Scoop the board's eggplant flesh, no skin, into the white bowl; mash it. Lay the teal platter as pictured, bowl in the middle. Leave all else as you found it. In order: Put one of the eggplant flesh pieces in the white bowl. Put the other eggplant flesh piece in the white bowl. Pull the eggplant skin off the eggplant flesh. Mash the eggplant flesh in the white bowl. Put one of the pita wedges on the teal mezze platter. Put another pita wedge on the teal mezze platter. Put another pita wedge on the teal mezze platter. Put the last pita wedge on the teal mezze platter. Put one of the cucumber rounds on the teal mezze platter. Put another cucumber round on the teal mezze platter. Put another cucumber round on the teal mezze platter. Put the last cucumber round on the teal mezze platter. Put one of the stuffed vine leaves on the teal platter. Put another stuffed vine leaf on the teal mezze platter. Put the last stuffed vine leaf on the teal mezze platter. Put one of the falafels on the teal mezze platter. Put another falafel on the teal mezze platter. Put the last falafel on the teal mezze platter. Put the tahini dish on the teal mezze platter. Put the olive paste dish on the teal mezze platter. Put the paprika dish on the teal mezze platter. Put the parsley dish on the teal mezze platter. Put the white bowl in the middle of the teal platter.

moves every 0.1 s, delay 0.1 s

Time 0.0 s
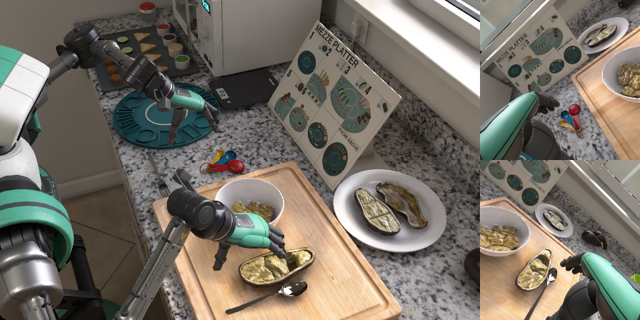C542 R504697402501600500590499544096t515488623i521606624m504606625r487607622l472604602e438693333 L470700495500600501410500456096t515512623i521394624m504394625r487393622l472396602e397672551

hold
B500497500
B501488499
B502476497
L502500496 B503465496
B504455495
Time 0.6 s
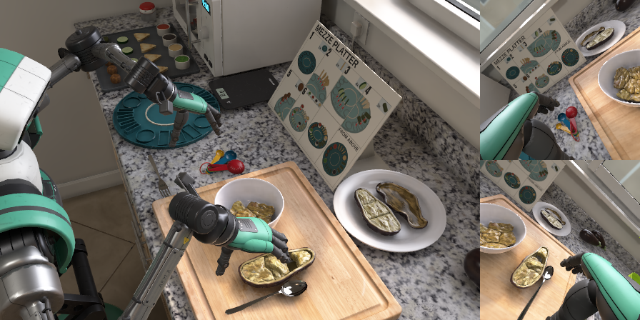C542 R506697397501600499590499543096t515488623i521606624m504606625r487607622l472604602e440693329 L473700490500600500410500457096t515512623i521394624m504394625r487393622l472396602e399672546

B505448494
B505444494
B505443494
B505444494
R499499500 B505448494
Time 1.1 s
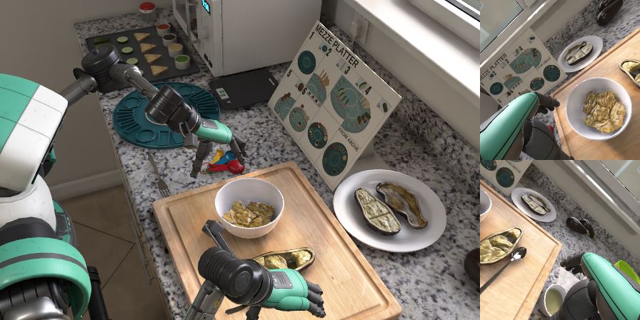C542 R520698369501600500591499541096t515488623i521606624m504606625r487607622l472604602e451693305 L488700463500600501409500459096t515512623i521394624m504394625r487393622l472396602e415672523

B504456495
B503465496
B502477497
B501489499
hold
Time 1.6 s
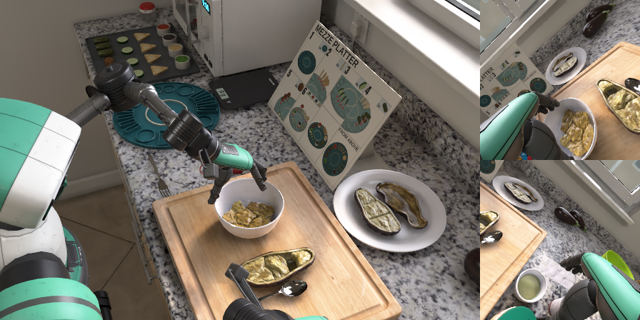C542 R529698350501600500592499540096t515488623i521606624m504606625r487607622l472604602e460693285 L499700444500600501408500460096t515512623i521394624m504394625r487393622l472396602e427672504

hold
hold
hold
hold
hold
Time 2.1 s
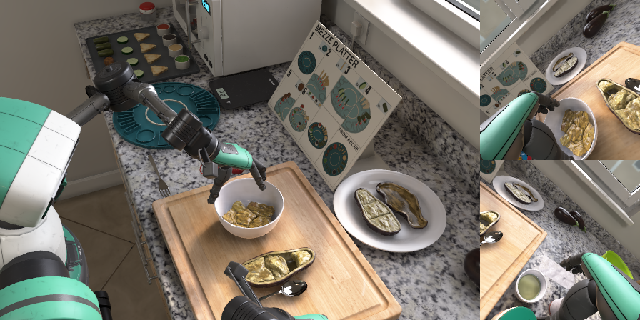C542 R528697351501600500592499540096t515488623i521606624m504606625r487607622l472604602e460693285 L498700445500600501408500460096t515512623i521394624m504394625r487393622l472396602e427672504

hold
hold
Ri499500500m500495500r500499500
Ri497500500m500471496r500482501l500495503
Ri495500500m501446477r501452490l503467506
